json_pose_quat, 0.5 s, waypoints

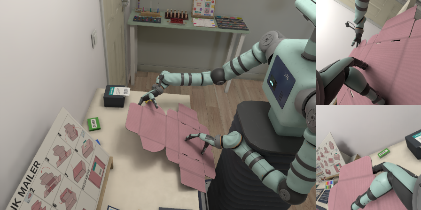R 586 -104 139, -9 97 -24, 94 0 -34, 81, tips 13 -10 103, 18 89 104, 4 89 106. L 340 2 14, 50 -1 -86, -78 42 -46, 81, tips 13 11 103, 18 -89 104, 4 -91 105. Base. Camera 540 779 907, 0 -77 -64, -100 -4 6
{"right": {"position": [0.586, -0.104, 0.139], "rotation": [0.522, -0.626, -0.479, -0.327], "gripper": 0.081, "thumb": [0.013, -0.010, 0.103], "index": [0.018, 0.089, 0.104], "middle": [0.004, 0.089, 0.106]}, "left": {"position": [0.340, 0.002, 0.014], "rotation": [0.219, -0.518, 0.815, -0.144], "gripper": 0.081, "thumb": [0.013, 0.011, 0.103], "index": [0.018, -0.089, 0.104], "middle": [0.004, -0.091, 0.105]}, "base": [0.000, 0.000, 0.000]}

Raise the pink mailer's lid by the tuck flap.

{"right": {"position": [0.566, -0.099, 0.168], "middle": [0.004, 0.090, 0.106]}, "left": {"position": [0.344, 0.003, 0.010], "rotation": [0.112, -0.531, 0.836, -0.076], "thumb": [0.013, 0.008, 0.104], "middle": [0.004, -0.088, 0.106]}}
